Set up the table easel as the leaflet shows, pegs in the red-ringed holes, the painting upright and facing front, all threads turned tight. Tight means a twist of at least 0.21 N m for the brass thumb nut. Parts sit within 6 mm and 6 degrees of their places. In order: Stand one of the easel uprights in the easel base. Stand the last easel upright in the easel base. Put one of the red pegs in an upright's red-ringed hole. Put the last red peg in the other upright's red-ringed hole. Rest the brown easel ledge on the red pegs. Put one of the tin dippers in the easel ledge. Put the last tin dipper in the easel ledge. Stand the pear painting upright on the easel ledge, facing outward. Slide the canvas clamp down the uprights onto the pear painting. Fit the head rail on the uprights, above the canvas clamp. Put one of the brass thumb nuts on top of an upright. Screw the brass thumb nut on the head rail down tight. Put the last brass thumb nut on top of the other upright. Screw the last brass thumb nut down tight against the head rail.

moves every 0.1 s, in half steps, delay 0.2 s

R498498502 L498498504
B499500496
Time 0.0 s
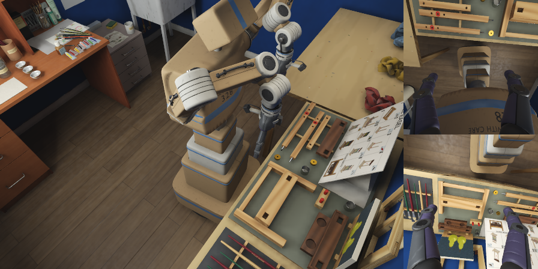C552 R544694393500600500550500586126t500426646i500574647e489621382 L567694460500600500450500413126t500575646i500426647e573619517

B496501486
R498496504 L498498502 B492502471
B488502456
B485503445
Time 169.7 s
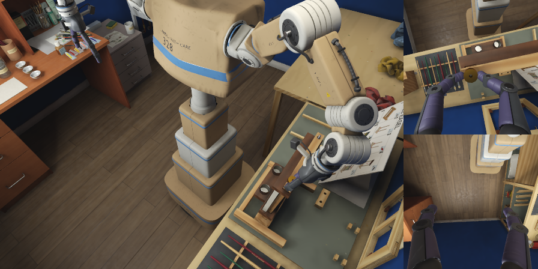C552 R388641461500600500573500432126t500426646i500574647e386572516 L555676343481597517573503568022t500519646i500481646e548576380

L499496506487506489500
L500498504488546497500
L500498504488592503500t500496499i500507498
L500498504489616507500i500506498
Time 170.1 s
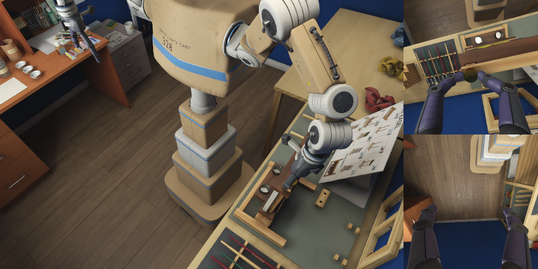C552 R388642461500600500573500432126t500426646i500574647e386572516 L555676343489599507576503565022t500519646i500481646e540573383

L500498504489620509500t500495498i500508497
L498498504487620509500t500494498
L498498504487620509500t500493498i500510497
L499496506489620507500t500491497i500513496
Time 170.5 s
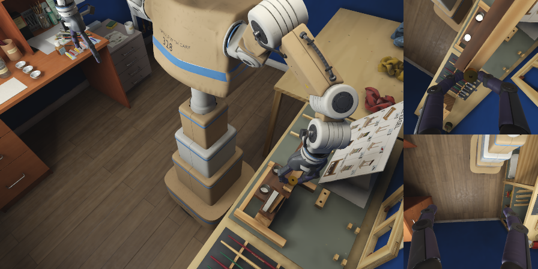C552 R388641461500600500573500432126t500426646i500574647e386572516 L555676343490599507597511478022t500520646i500481646e533575380

L501496506489620507500t500488496i500517494e481514488
L500498504487622507500
L500498504487624509500i500516494
L501496506487620509500t500490496i500515495
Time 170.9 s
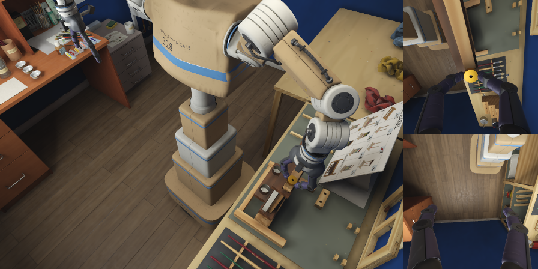C552 R388641461500600500573500432126t500426646i500574647e386572516 L555676343490599507556511418021t500519646i500482646e530578378

L500496504487622509500i500513495
L500498504487622507500t500491497i500513496
L500498504489622507500i500512496
L500496504489620509500i500513496e491518489
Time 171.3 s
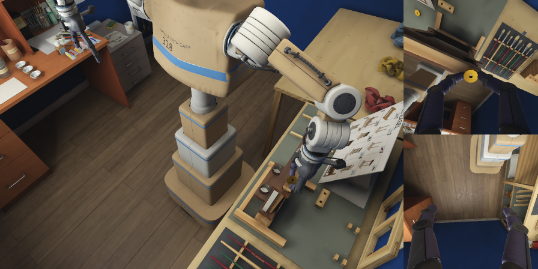C552 R388641461500600500573500432126t500426646i500574647e386572516 L555676343490599507473504404021t500519646i500482646e526581375

L500498504489622509500
L500498504487620509500t500492497i500512496e493512495
L500498504487622509500e496506498
L500496504487622509500i500511496e500500500
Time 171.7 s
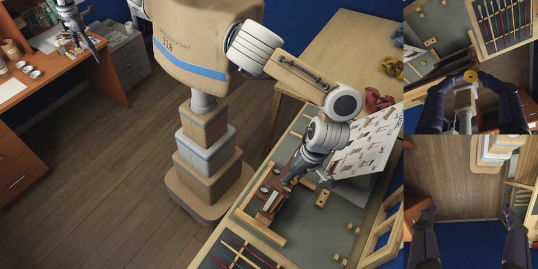C552 R388641461500600500573500432126t500426646i500574647e386572516 L555676343490599507406493467021t500519646i500482646e523586372

L500498504487620507500e500500498
L500498502487622507500i500512496e500502498
L500496504489622509500e500502498
L500498504489624509500t500491497i500514495e500508496
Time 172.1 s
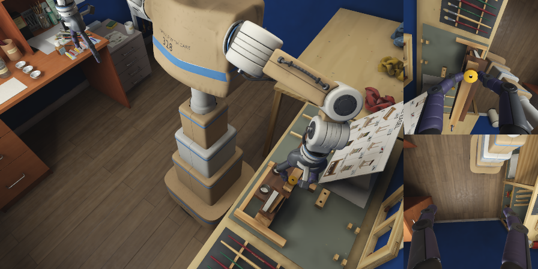C552 R388641461500600500573500432126t500426646i500574647e386572516 L555677343490599506409488541021t500519646i500481646e523586372

L500498502489612507500e500500500
L500498502492572505500
L498496504496532502500
Lt500492497i500511496
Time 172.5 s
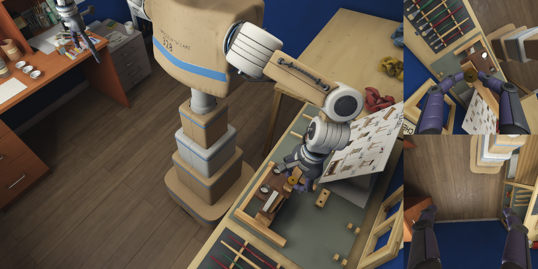C552 R388641461500600500573500432126t500426646i500574647e386572516 L555677343490599507468490594021t500519646i500482646e523586372

Lt500495499i500507498
L500498504t500497499i500504499
Lt500499500i500502500
L500498504500496500500t500501500i500499500
L500498504502492500500t500503500i500497500
L500498504502480498500t500505500i500495500
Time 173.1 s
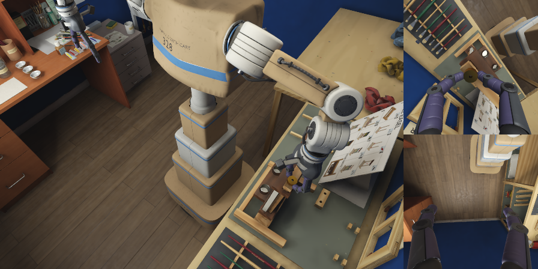C552 R388641461500600500573500432126t500426646i500574647e386572516 L555677343490599507474491596023t500520646i500480647e523586372

L500496502506442495500t500506500i500494500
L500496502509404493500e511482511
L500496504511386493500
L500496504511380491500i500499500
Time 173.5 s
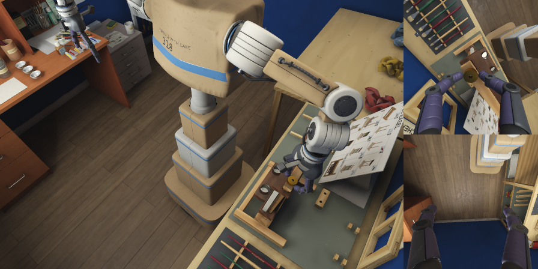C552 R388641461500600500573500432126t500426646i500574647e386572516 L555677343490599507448489585033t500525646i500475647e524585373

L500496504511378491500
L500496504511380491500e518480514
L500498504511380493500
L500496504511378493500
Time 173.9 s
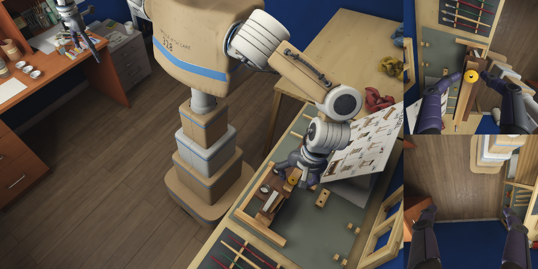C552 R388641461500600500573500432126t500426646i500574647e386572516 L555677343490599507402489516037t500527646i500474647e528580376

L500496504511380491500
L498496504513382491500e517482512
L498496502513380491500
L498496502511380491500
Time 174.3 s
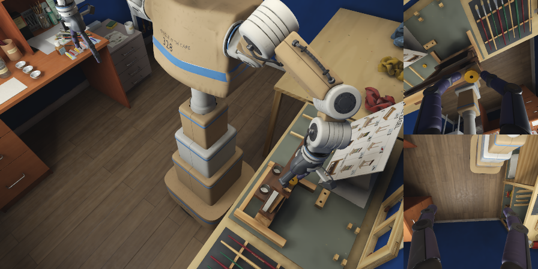C552 R388641461500600500573500432126t500426646i500574647e386572516 L555677343490599507424497435037t500527646i500474647e532577379

L500498504511380491500
L500496504511378491500
L500496504511378493500e527488513
L498496504511382493500
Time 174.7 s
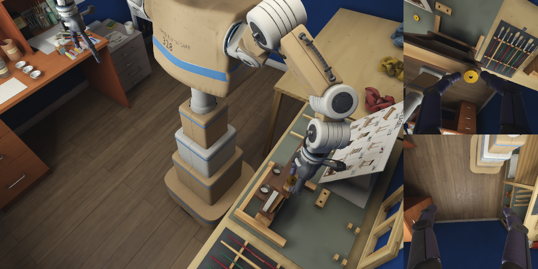C552 R388641461500600500573500432126t500426646i500574647e386572516 L555677343490599507500507400037t500527646i500474647e536574381

L498496504511382493500
L500496502513382491500
L500498502513378491500
L500498502511382491500e504500502
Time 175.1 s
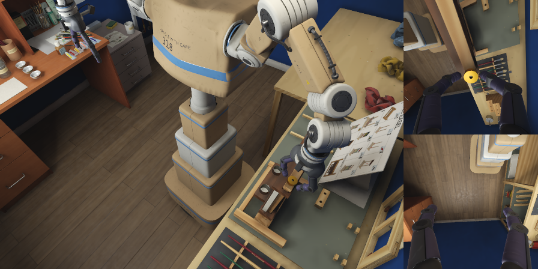C552 R388641461500600500573500432126t500426646i500574647e386572516 L555677343490599507575512435037t500527646i500474647e541572384

L500496504511378491500e498502500
L500496504511378493500e496502496
L498496502511378493500e496502496
L500496502511388493500
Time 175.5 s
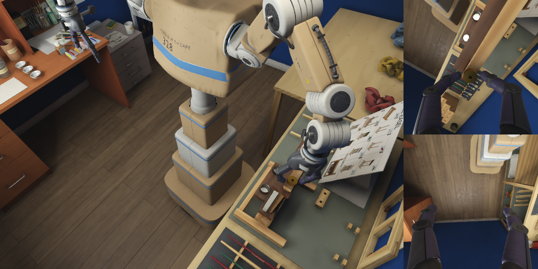C552 R388642461500600500573500432126t500426646i500574647e386572516 L555677343490599507599509515037t500527646i500474647e542572384

L500496502508428495500
L500496504
hold
L500498504500500500500
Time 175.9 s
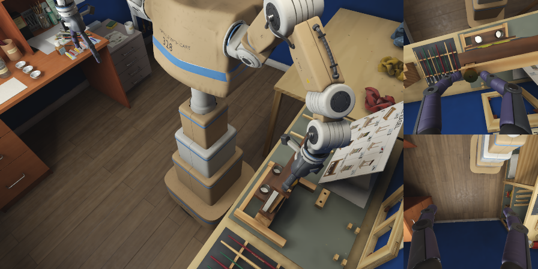C552 R388642461500600500573500432126t500426646i500574647e386572516 L555677343490599507572502570037t500527646i500474647e543571384

hold
Lt500495500i500505500
L500496504
L500494504t500495500i500505500
Lt500498500i500502500
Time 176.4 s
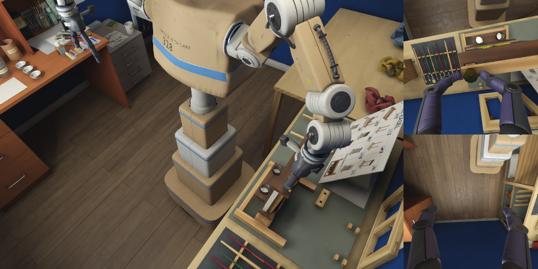C552 R388641461500600500573500432126t500426646i500574647e386572516 L555677343490599507570502571030t500523646i500477647e543571384

L498496504500498500500t500496499i500506498
L498496504t500491497i500514496
L500496504500508500500t500486495i500520492
L500496504494548503500i500519493
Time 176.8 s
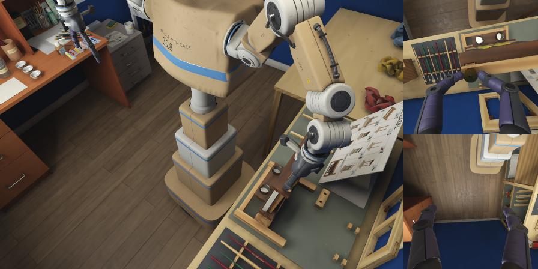C552 R388641461500600500573500432126t500426646i500574647e386572516 L555676343490599507569502572024t500521646i500480646e543571385

L500496504490590505500
L498496504489616507500t500489497i500515495
L498496504489620509500t500488496i500517494
L500496504489620509500t500487495i500518493
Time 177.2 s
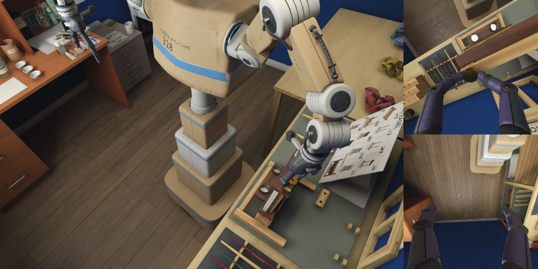C552 R388641461500600500573500432126t500426646i500574647e386572516 L555677343491599507593506537023t500520646i500481646e540572384

L500496504489618509500
L501496506487620509500
L501496506487620509500
L501496506487620509500
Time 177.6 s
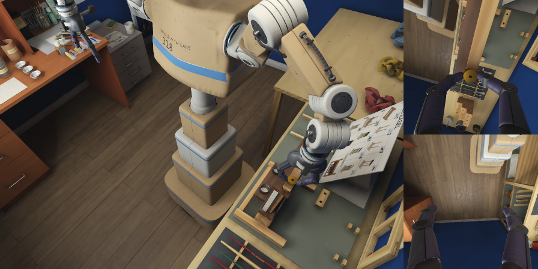C552 R388641461500600500573500432126t500426646i500574647e386572516 L555677343490599507583512445022t500519646i500480646e533575380

L500496504489620507500
L500496504489618507500
L500496504489620509500e485516487
L500496504489620509500
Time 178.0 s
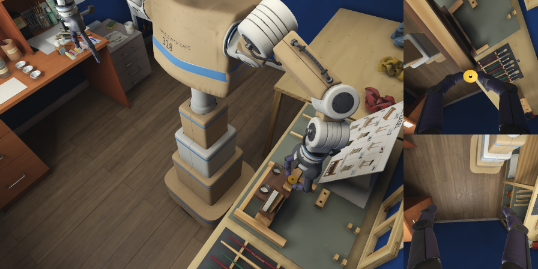C552 R388641461500600500573500432126t500426646i500574647e386572516 L555677343491599507513508401022t500519646i500480646e528579377

L502496504487622509500
L500496504487622509500
L500496504487620509500
L500496502487620509500e489518489
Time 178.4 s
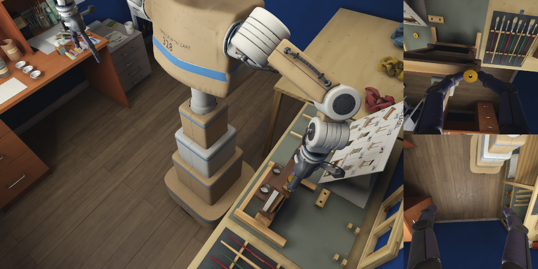C552 R388641461500600500573500432126t500426646i500574647e386572516 L555677344490599507434499425022t500519646i500480646e525582374

L500496504489618509500
L500496504489620509500
L500496504489620509500e496506496
L500496502487622509500e500500500
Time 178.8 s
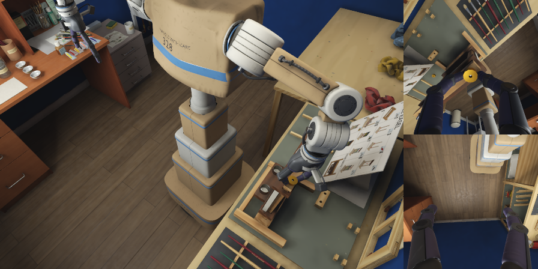C552 R388641461500600500573500432126t500426646i500574647e386572516 L555677343490599507400490499022t500519646i500480646e523587372

L498496504487620509500e502496504
L500496504487618507500
L500496504489614507500e500498502
L500496502494572505500
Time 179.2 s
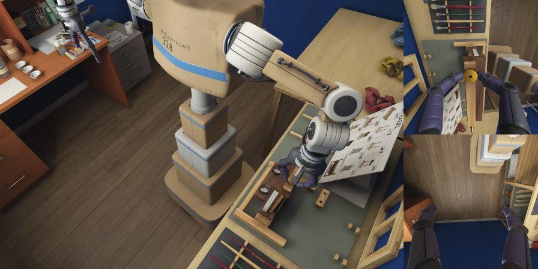C552 R388641461500600500573500432126t500426646i500574647e386572516 L555677343490599507428488568022t500519646i500480646e523586372

hold
Lt500490496i500516494
Lt500494498i500510497
Lt500496499i500506499
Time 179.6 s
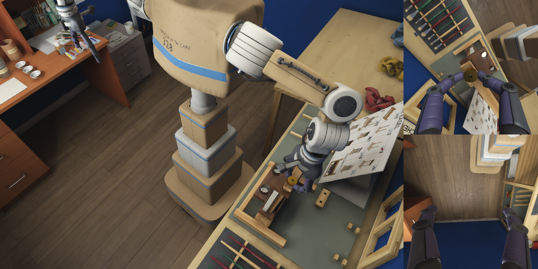C552 R388641461500600500573500432126t500426646i500574647e386572516 L555677343490599507462489592024t500520646i500480647e523586372

Lt500498500i500502500
Lt500501500i500499500
L500496504500492500500t500502500i500497500
L500496504502478500500t500505499i500496499
L500498504506442495500t500505500i500495500
L500498502509406493500e509482509
L500496502511386491500i500498500
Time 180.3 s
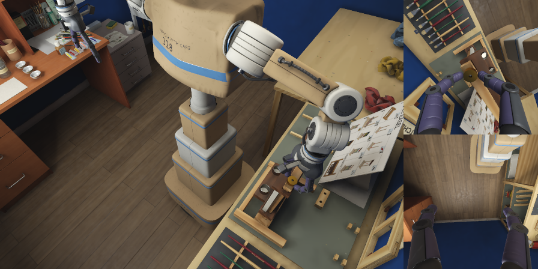C552 R388641461500600500573500432126t500426646i500574647e386572516 L555676343490599507456489589029t500523646i500477647e524586372

L500496504511378491500
L500498504511380491500
L500496504511380491500e518480514
L500496504511378491500
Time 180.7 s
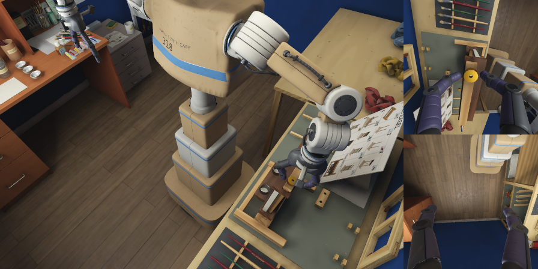C552 R388641461500600500573500432126t500426646i500574647e386572516 L555677343490599507404489525036t500526646i500474646e527581375

L498496504511378491500
L498496504511380491500
L498496504511378491500e521482514
L500496504511378491500
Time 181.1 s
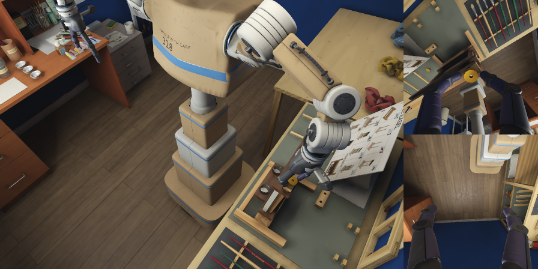C552 R388641461500600500573500432126t500426646i500574647e386572516 L555677343490599507412494453036t500526646i500474646e530578377

L500496504511382491500
L500496504513380491500
L498496502511378491500
L500498502511380491500e527490513
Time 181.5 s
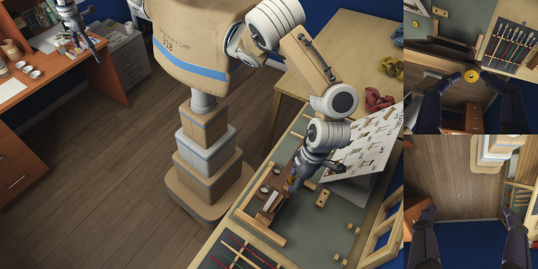C552 R388641461500600500573500432126t500426646i500574647e386572516 L555677343490599507489506401036t500526646i500474646e535574381

L500498504511382491500
L498496504511382493500
L498496502511378491500
L500496502511380491500e510498503
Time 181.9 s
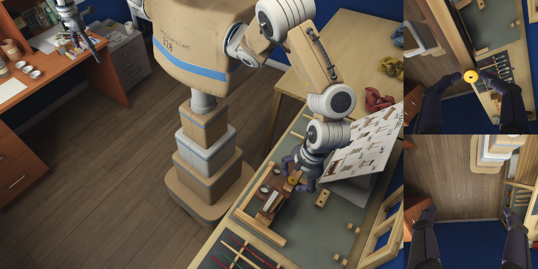C552 R388642461500600500573500432126t500426646i500574647e386572516 L555677343490599507559511420036t500526646i500474646e539572383

L500496502511378491500e500502498
L500496502511380493500e498502496
L500496504511380493500e500502496
L500496504511380491500e498502496
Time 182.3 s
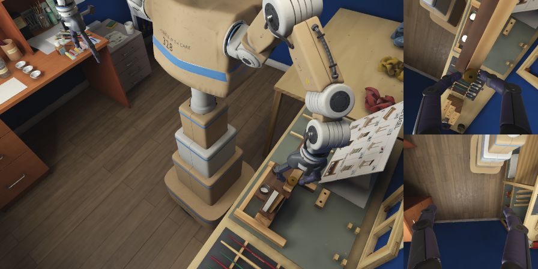C552 R388641461500600500573500432126t500426646i500574647e386572516 L555677343490599507599510494036t500526646i500474646e542572384

L500498504511386491500
L500496502508426495500
hold
L500496504500494500500
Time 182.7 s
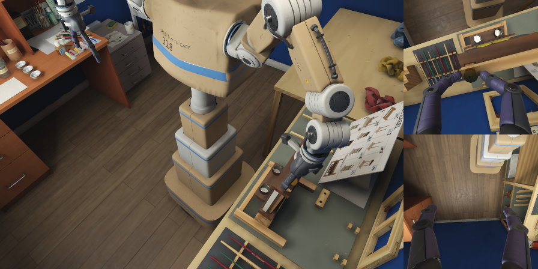C552 R388642461500600500573500432126t500426646i500574647e386572516 L555677343491599507565501576036t500526646i500474646e543571384

hold
hold
L500498504500502500500t500495500i500504500
hold
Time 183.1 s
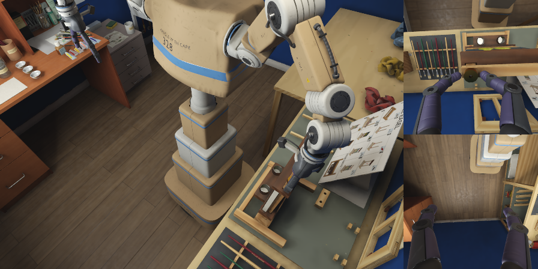C552 R388641461500600500573500432126t500426646i500574647e386572516 L555676343490599507561500579036t500526646i500474646e543571385

Lt500495500i500504500
Lt500496500i500504500
Lt500499500i500501500
L500496504500508500500t500495498i500506498
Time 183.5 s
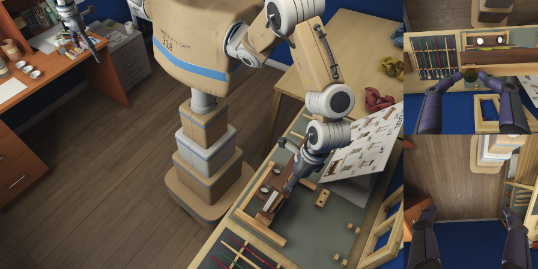C552 R388641461500600500573500432126t500426646i500574647e386572516 L555677343490599507561500579027t500521646i500478646e543571384

L500496504496548504500t500491497i500513496
L500496504491592507500t500487495i500519493
L498496504487616509500
L498496504487620509500t500488496
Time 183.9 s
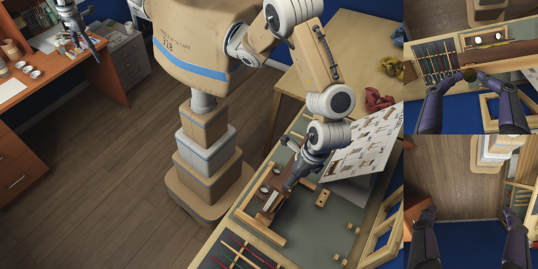C552 R388641461500600500573500432126t500426646i500574647e386572516 L555677343490599508583504555021t500518645i500481646e541572383

L500496504489620509500
L500496504489622509500
L500496504487622509500
L501496506487622509500
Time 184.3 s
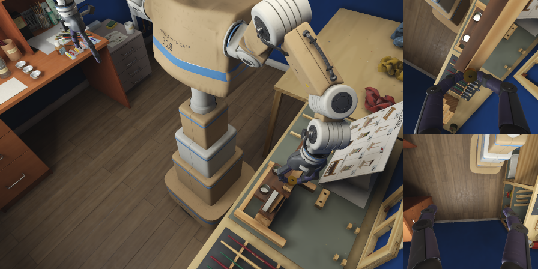C552 R388641461500600500573500432126t500426646i500574647e386572516 L555677343490599508595512472021t500518645i500481646e535574380

L501496506487620509500
L499496506487622509500
L500496504487624509500e483516488
L500498504489620509500
